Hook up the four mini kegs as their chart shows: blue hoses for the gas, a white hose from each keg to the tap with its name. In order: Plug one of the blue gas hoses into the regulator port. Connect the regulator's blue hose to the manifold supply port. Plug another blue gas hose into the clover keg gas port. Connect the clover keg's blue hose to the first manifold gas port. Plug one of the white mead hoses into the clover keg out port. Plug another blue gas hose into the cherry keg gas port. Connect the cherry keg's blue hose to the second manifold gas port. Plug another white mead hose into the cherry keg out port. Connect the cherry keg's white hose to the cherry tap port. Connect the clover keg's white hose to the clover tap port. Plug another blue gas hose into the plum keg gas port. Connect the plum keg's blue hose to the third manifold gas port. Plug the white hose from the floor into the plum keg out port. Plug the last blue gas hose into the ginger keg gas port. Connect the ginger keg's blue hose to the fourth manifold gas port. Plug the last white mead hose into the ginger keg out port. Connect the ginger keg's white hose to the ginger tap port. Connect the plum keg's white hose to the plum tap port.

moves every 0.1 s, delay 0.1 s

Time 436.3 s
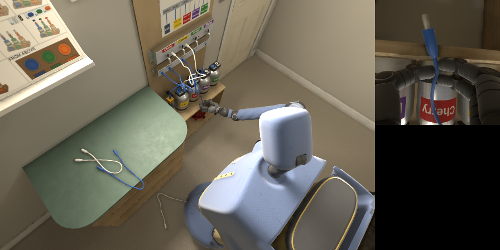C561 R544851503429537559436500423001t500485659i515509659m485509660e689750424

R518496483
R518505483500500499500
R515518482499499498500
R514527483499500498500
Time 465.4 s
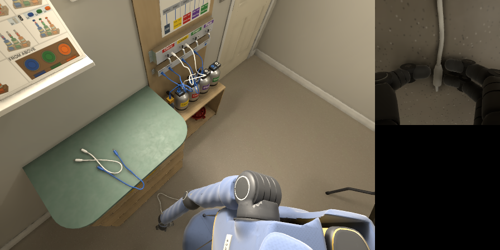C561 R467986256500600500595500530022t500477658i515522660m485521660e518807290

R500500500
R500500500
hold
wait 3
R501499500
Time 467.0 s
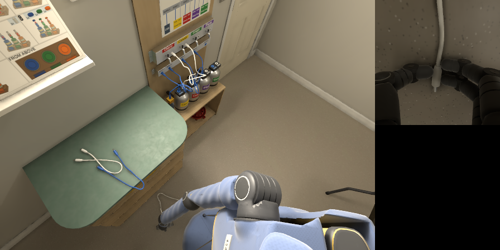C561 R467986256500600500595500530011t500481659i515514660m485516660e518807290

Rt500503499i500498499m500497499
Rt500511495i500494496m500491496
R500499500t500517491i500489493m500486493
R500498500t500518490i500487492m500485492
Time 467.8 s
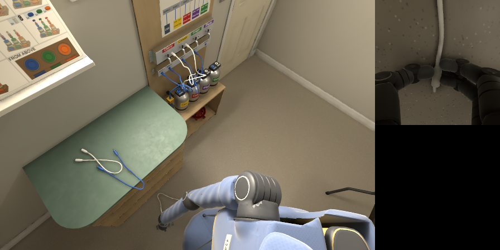C561 R467987256500600500595500530007t500484658i515512659m485514659e518807289

hold
R500494500
R499487501
R499478503
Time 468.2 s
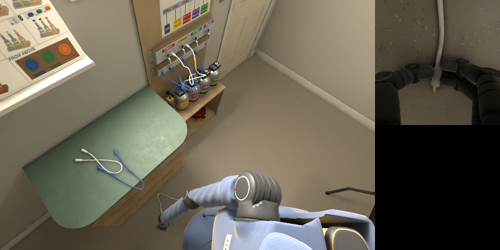C561 R467984256500600501595500530007t500483658i515512660m485514660e519807294

R500469504t500513493i500489494m500488494
R502461507499502501500t500514492i500488494m500487494
R504456511498505503500t500516491i500486493m500485493e531495561
R509453516497509506500t500517490i500485492m500484492e551496562
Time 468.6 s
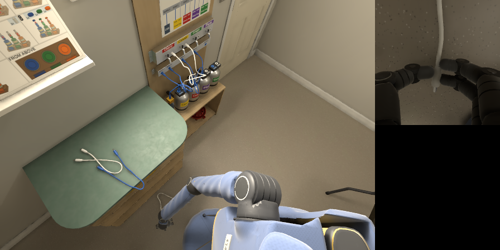C561 R467969259498600500596502527007t500484658i515512660m485514660e528806318

R513450522496512508500e561493564
R516447527495515511500e562486565
R517445529495517512500e560479564
R519445530494518512500e558475559
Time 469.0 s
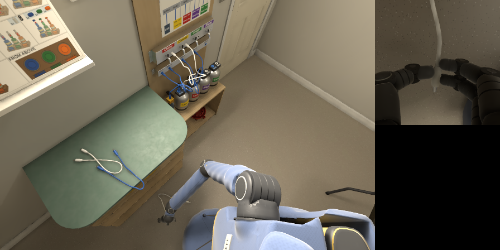C561 R472951268486599496599514509007t500484658i515512660m485514660e546803338

R519446529493518512500e556472555
R519446530492518512500e553469550
R519445529491517512500
R518444527489517511500
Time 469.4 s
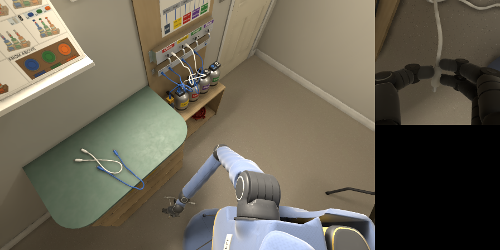C561 R480925282468594491593530479007t500484658i515512660m485514660e573788367

R519443522485517509500
R520441515480517506500
R521439509474516503500
R522438503469515500500
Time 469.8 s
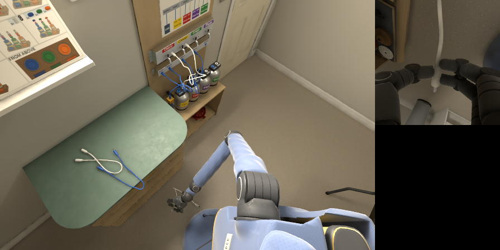C561 R487904288458588478584528454007t500484658i515512660m485514660e586775380

R522437501466514498500
R523437498465513496500
R523438498464512494500
R521439501465513494500
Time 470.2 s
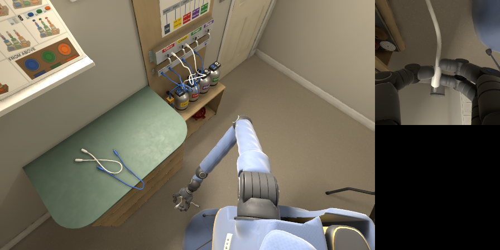C561 R496878288455574449573497431007t500484658i515512660m485514660e596754396

R518441505468516494500
R514444511473521494500
R509448518478526494500
R505451524481531495500e515459513
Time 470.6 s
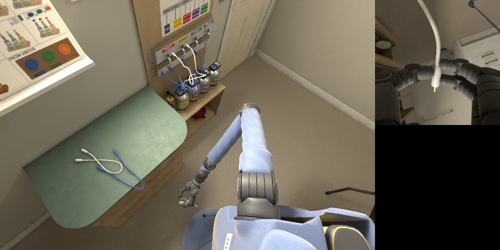C561 R503851292444553436547457423007t500484658i515512660m485514660e604729407

R502454527482533496500e512466509
R501455529481534498500
R501455530479534500500
R501454531476532503500
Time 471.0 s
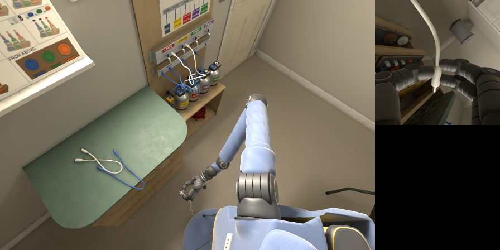C561 R503832304422543454507434426007t500484658i515512660m485514660e609717410

R500454531474531505500
R501456531472529508500
R500456530471526511500
R500459529471522512500
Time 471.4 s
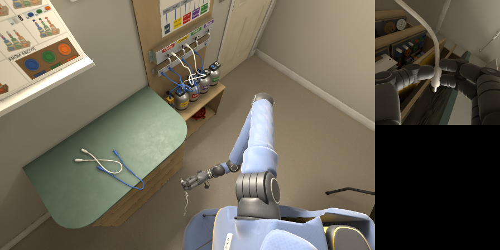C561 R502813318406523475489410458007t500484658i515512660m485514660e617715408

R500463526473519513500
R500472520480515511500
R501481513487510508500
R500490507493505505500
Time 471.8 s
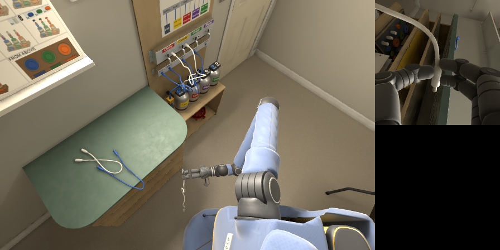C561 R502801326401507489494401487007t500484658i515512660m485514660e623717404

R500496502i500486492m500485492
Rt500515492i500488493m500486494
R500499499500501501500t500513493i500489494m500488494
Rt500515492i500487493m500486493
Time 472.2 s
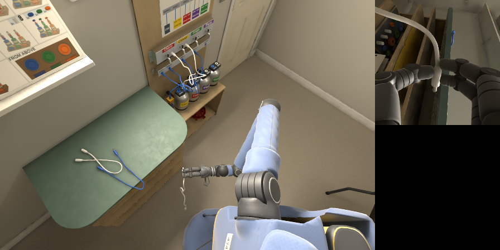C561 R502799328400503491497400492007t500483658i515512660m485514660e626720402

Rt500517490i500486492m500484492
Rt500518489i500485491m500484491
R500500500
B502497494
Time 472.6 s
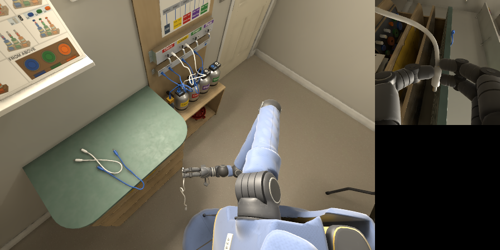C561 R502799328400503492498400492007t500484658i515511660m485514660e626720402

Rt500516490i500486492m500485492 B505492483
Rt500514492i500488493m500487493 B509486470
Rt500513493i500489494m500488494 B513481457
B516475446
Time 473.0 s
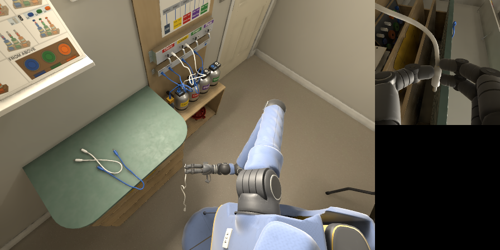C561 R508799339400503500497400492007t500484658i515512660m485514660e638720403

R500499499 B518470437
B519467429
B521465424
B522463420
